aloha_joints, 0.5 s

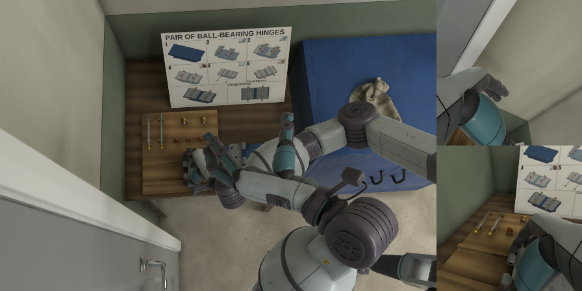R joints 52 31 -58 90 1 -84 131, 802 -184 40, 52 19 -84, 34 -94 0, 45, tips 22 13 153, 21 103 155, 8 54 93. L joints 80 0 -32 121 20 -111 116, 616 -146 707, 43 -82 -37, -85 -51 14, 119, tips 21 14 152, 30 -130 154, 6 -130 154. Torso joints 550. Base. Camera 602 88 1385, 8 -27 -96, -96 -29 0
[1.404, 0.001, -0.557, 2.109, 0.356, -1.936, 2.026, 1.00, 0.021, 0.014, 0.152, 0.030, -0.130, 0.154, 0.006, -0.130, 0.154, 0.900, 0.535, -1.013, 1.579, 0.025, -1.466, 2.284, 0.38, 0.022, 0.013, 0.153, 0.021, 0.103, 0.155, 0.008, 0.054, 0.093, 0.550, 0.000, 0.000, 0.000]

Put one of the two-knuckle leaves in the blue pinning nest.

[1.403, 0.001, -0.557, 2.109, 0.357, -1.935, 2.026, 1.00, 0.021, 0.013, 0.152, 0.030, -0.130, 0.154, 0.006, -0.130, 0.154, 0.897, 0.535, -1.014, 1.575, 0.022, -1.461, 2.287, 0.31, 0.022, 0.020, 0.153, 0.021, 0.097, 0.155, 0.008, 0.054, 0.093, 0.550, 0.000, 0.000, 0.000]
